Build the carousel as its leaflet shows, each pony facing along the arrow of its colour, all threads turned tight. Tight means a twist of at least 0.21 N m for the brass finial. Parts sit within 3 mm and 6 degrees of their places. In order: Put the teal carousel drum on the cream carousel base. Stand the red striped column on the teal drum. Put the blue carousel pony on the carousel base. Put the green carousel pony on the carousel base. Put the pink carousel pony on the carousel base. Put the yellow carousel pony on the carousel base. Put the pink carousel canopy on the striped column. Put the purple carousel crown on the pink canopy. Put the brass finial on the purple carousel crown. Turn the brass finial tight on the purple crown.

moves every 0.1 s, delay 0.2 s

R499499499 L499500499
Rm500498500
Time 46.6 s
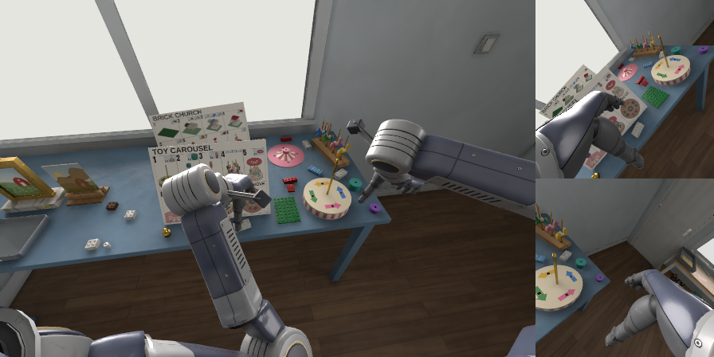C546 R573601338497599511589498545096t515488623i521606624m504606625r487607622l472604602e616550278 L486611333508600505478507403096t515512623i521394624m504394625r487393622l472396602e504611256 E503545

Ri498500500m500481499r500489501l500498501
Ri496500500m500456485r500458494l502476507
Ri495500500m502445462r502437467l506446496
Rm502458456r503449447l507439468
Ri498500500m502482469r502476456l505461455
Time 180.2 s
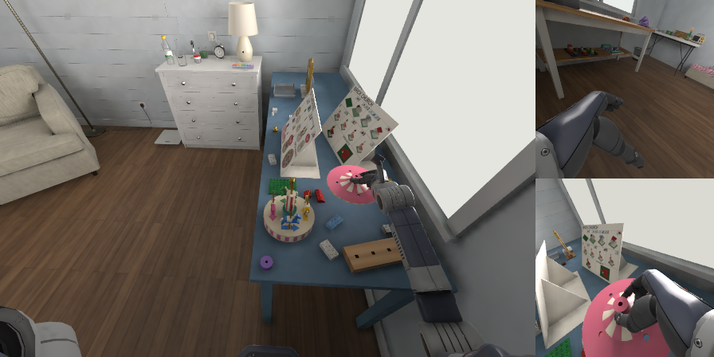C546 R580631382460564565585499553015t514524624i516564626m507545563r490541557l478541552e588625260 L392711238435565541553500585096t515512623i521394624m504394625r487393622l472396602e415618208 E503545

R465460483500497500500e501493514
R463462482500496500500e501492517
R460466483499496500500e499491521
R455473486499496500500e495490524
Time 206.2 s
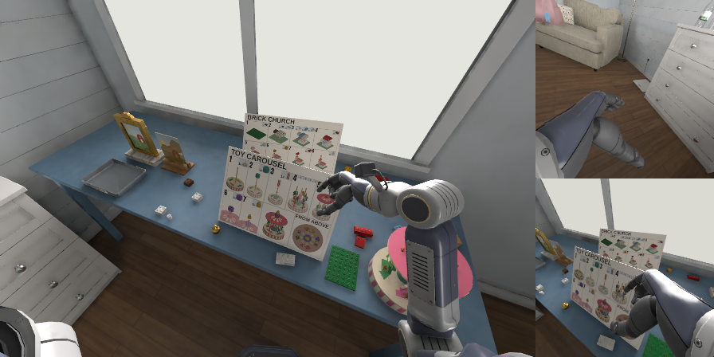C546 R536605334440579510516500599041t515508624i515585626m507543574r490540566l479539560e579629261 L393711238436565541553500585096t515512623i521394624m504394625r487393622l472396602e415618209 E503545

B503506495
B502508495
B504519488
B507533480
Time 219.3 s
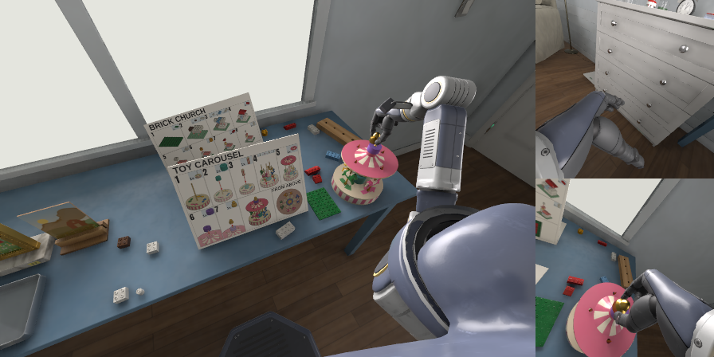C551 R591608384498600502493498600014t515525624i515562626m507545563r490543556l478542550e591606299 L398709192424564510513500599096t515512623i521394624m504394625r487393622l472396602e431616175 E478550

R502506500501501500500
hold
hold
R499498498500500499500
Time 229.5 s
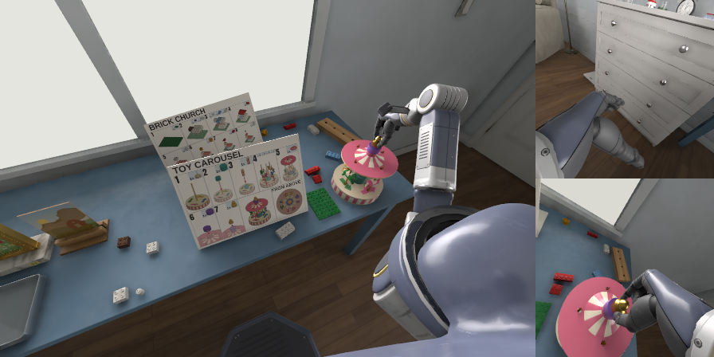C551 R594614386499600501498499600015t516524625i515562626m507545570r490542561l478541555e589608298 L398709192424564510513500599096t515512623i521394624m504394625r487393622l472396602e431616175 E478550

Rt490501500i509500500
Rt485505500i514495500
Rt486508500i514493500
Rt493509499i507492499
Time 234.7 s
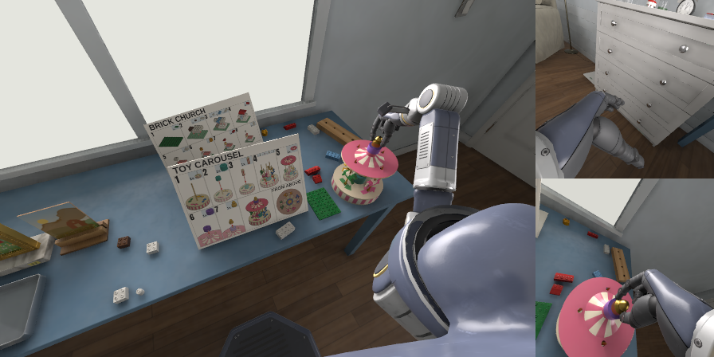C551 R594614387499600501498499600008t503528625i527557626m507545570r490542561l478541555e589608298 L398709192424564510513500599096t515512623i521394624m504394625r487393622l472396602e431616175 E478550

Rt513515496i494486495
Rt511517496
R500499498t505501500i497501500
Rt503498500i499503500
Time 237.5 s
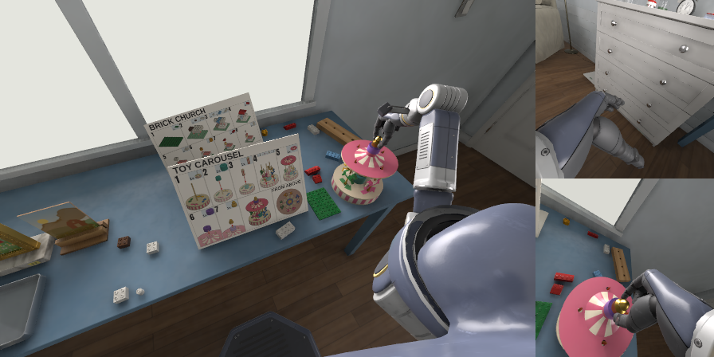C551 R594614386499600501498499600019t515521625i516566626m507545570r490542561l478541555e589608298 L398709192424564510513500599096t515512623i521394624m504394625r487393622l472396602e431616175 E478550

Rt488508500i510492500
Rt497510499i503491499
Rt507513499i496488497
Rt512515498i492485495
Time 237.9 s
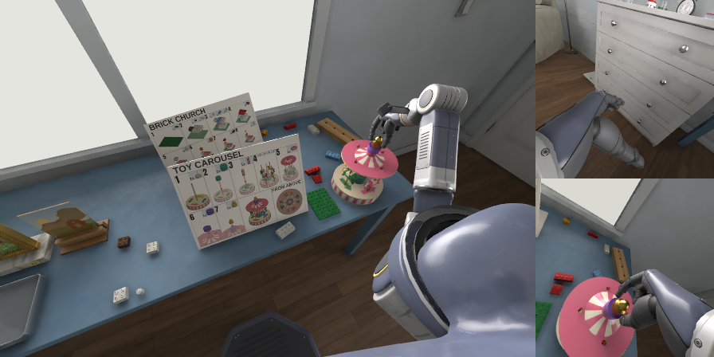C551 R594614386499600501498499600012t499525625i530561626m507545570r490542561l478541555e589608298 L398709192424564510513500599096t515512623i521394624m504394625r487393622l472396602e431616175 E478550

Rt513510500i492487496
Rt513509499i492488496
Rt513509499i492488495
R499500499t514510497
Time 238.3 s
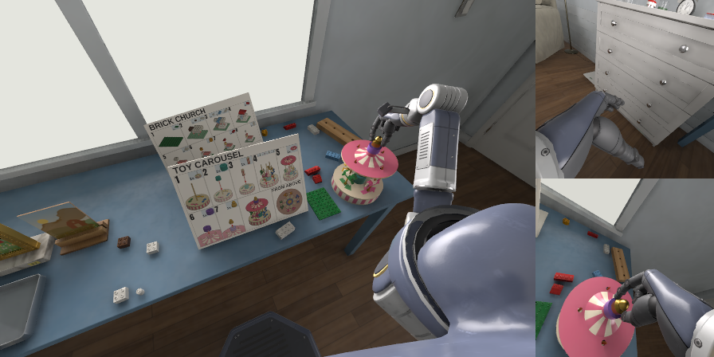C551 R594614386499600501498499600005t502530625i529557626m507545570r490542561l478541555e589608298 L398709192424564510513500599096t515512623i521394624m504394625r487393622l472396602e431616175 E478550

Rt514512497i493488494
Rt514513496i493488494
Rt514515496
Rt513516496i495486495
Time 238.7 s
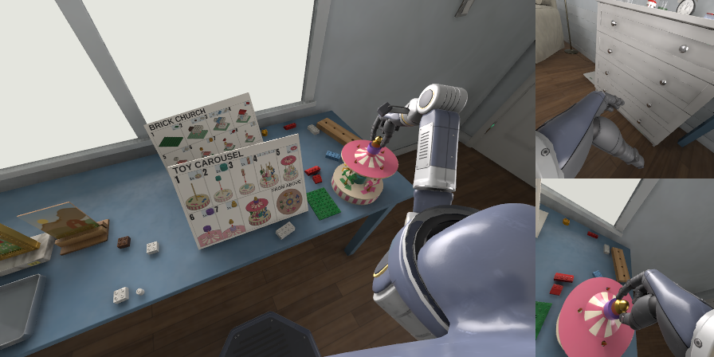C551 R594614386499600501498499600010t504527625i525558626m507545570r490542561l478541555e589608298 L398709192424564510513500599096t515512623i521394624m504394625r487393622l472396602e431616175 E478550

Rt512517496
Rt505500500i496501500
Rt503497500i499503500
Rt501496499i500504499
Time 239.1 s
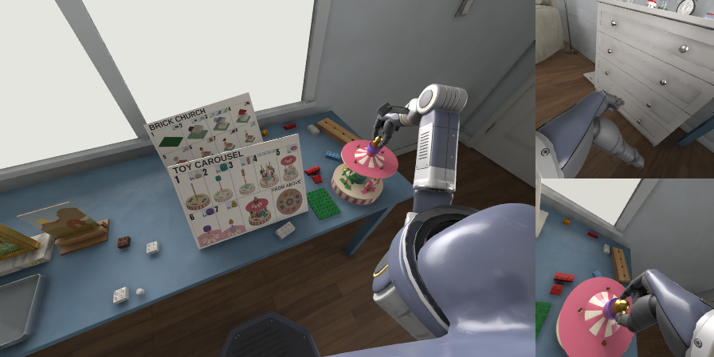C551 R594614386499600501498499600014t513524625i517562626m507545570r490542561l478541555e589608298 L398709192424564510513500599096t515512623i521394624m504394625r487393622l472396602e431616175 E478550

Rt497497499i503503499
Rt490500500i509500500
Rt485505500i514496500
Rt485508500i513493500
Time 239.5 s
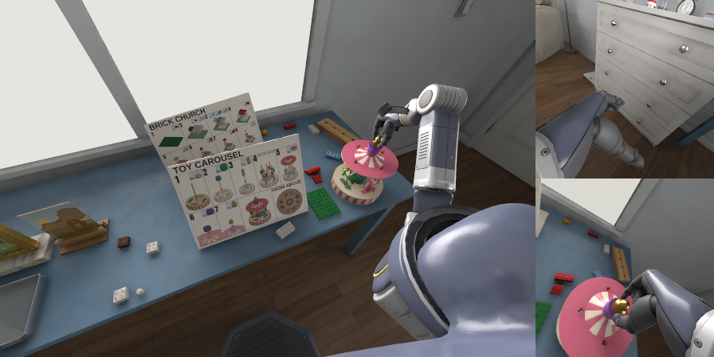C551 R594614386499600501498499600020t514520624i517566625m507545570r490542561l478541555e589608298 L398709192424564510513500599096t515512623i521394624m504394625r487393622l472396602e431616175 E478550

R500499499t493509500i506492500
Rt503512500i498489498
Rt511515499i493485496
Rt512514498i492485495
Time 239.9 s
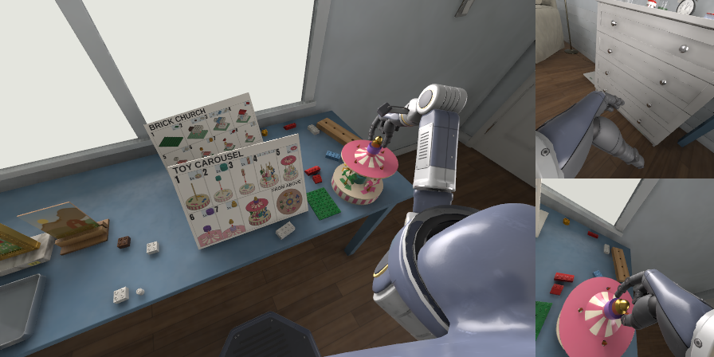C551 R594614386499600501498499600008t498528625i531559626m507545570r490542561l478541555e589608298 L398709192424564510513500599096t515512623i521394624m504394625r487393622l472396602e431616175 E478550

Rt513509499i493488496
Rt513509499i492489495
Rt514510498
Rt514511497i492488494
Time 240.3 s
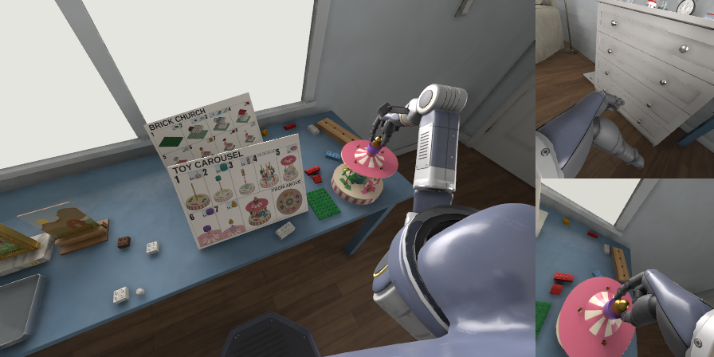C551 R594614386499600501498499600005t502530625i529556626m507545570r490542561l478541555e589608298 L398709192424564510513500599096t515512623i521394624m504394625r487393622l472396602e431616175 E478550

Rt515513497i493488494
Rt515514496i494487494
Ri495486494
Rt512517496
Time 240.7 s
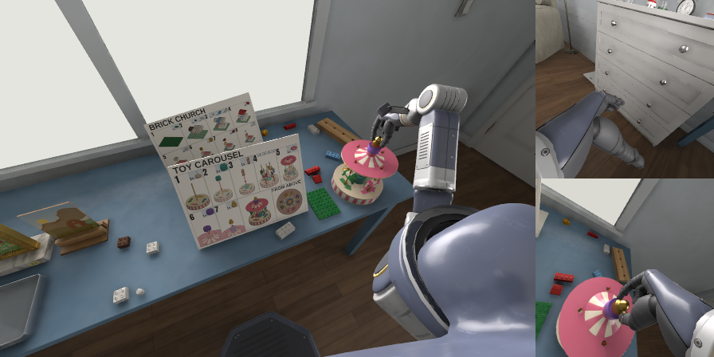C551 R594614386499600501498499600011t506526625i523560626m507545570r490542561l478541555e589608298 L398709192424564510513500599096t515512623i521394624m504394625r487393622l472396602e431616175 E478550

Ri498485495
Rt503499500i498502500
Rt501496499i499505500
Rt499496499i502504500
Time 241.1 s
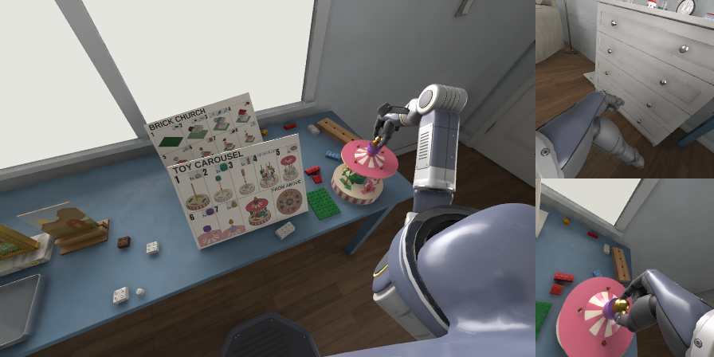C551 R594614386499600501498499600015t514524625i516562626m507545570r490542561l478541555e589608298 L398709192424564510513500599096t515512623i521394624m504394625r487393622l472396602e431616175 E478550

Rt493499500i507502500
Rt487503500i513497500
Rt484507500i514493500
Rt489509500i509492500
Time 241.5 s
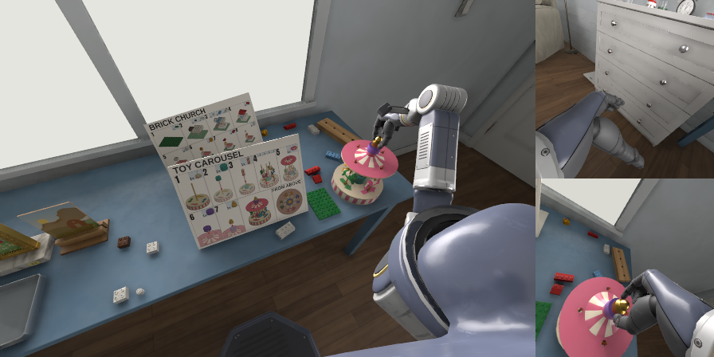C551 R594614386499600501498499600020t511520625i520566626m507545570r490542561l478541555e589608298 L398709192424564510513500599096t515512623i521394624m504394625r487393622l472396602e431616175 E478550

Rt499510500i502490499
Rt508514499i494487496
Rt512515498i491485495
Rt513510499i492488495
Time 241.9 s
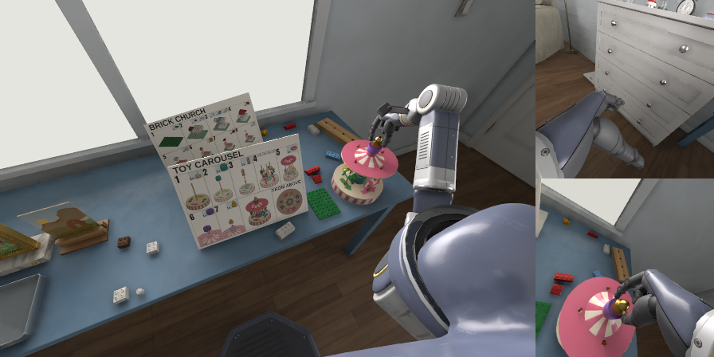C551 R594614386499600501498499600008t499529625i531558626m507545570r490542561l478541555e589608298 L398709192424564510513500599096t515512623i521394624m504394625r487393622l472396602e431616175 E478550

Rt513510499
Rt514510499i493488495
Rt514511498
Rt515512497i493488494
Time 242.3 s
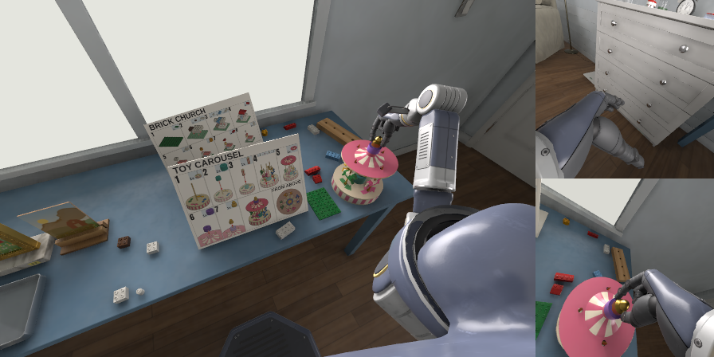C551 R594614386499600501498499600007t502529625i528557626m507545570r490542561l478541555e589608298 L398709192424564510513500599096t515512623i521394624m504394625r487393622l472396602e431616175 E478550

Rt515513496i493487494
Rt514515496i493487494
Rt513516495
Ri497485495
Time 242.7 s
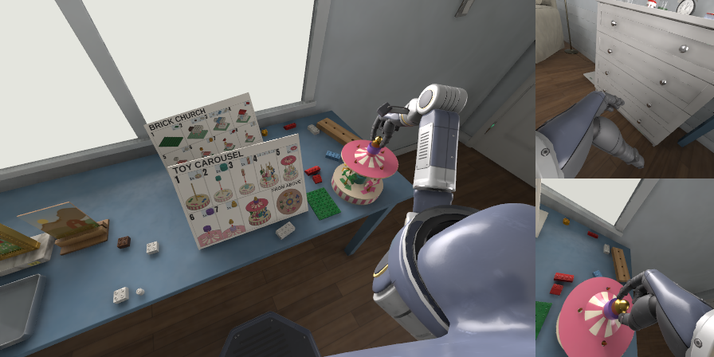C551 R594614386499600501498499600012t506525625i524560626m507545570r490542561l478541555e589608298 L398709192424564510513500599096t515512623i521394624m504394625r487393622l472396602e431616175 E478550

Rt504500500i497501500
Rt502497500i498504500
Rt500496500i500504500
Rt496498499i505503499
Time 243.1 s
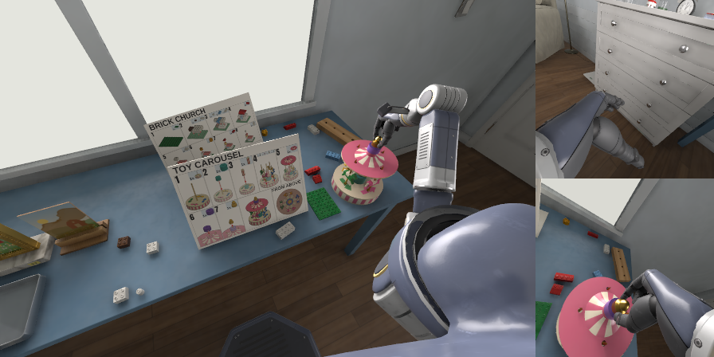C551 R594614386499600501498499600016t515523625i515563626m507545570r490542561l478541555e589608298 L398709192424564510513500599096t515512623i521394624m504394625r487393622l472396602e431616175 E478550

Rt489501500i511499500
Rt485506500i515495500
Rt486508500i512493500
Rt495510500i505491499
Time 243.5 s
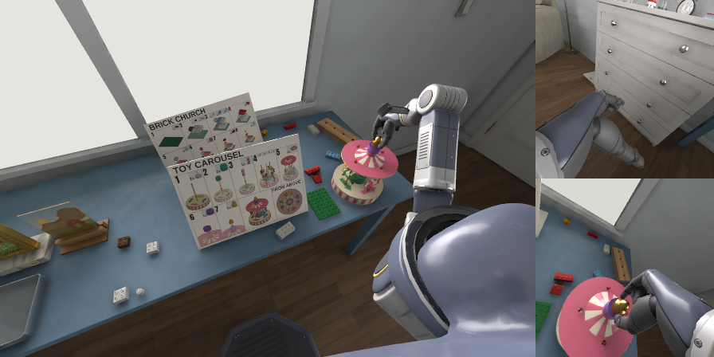C551 R594614386499600501498499600020t511520624i520566626m507545570r490542561l478541555e589608298 L398709192424564510513500599096t515512623i521394624m504394625r487393622l472396602e431616175 E478550

Rt505512499i496488497
Rt511515499i491485496
Rt514510499
Ri493488496
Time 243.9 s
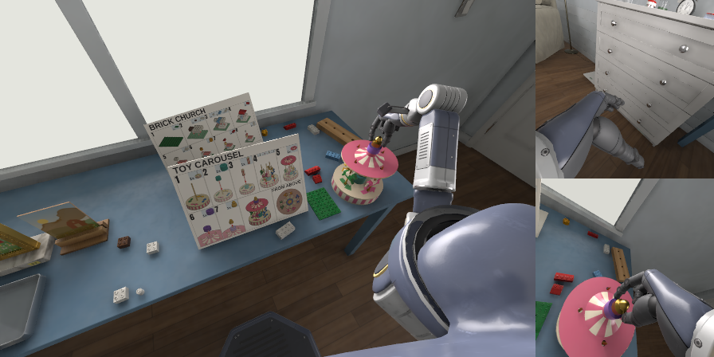C551 R594614386499600501498499600005t500530625i530556625m507545570r490542561l478541555e589608298 L398709192424564510513500599096t515512623i521394624m504394625r487393622l472396602e431616175 E478550

Rt514510499
Rt513511498i493488494
Rt514512497
Rt514513497i492488494
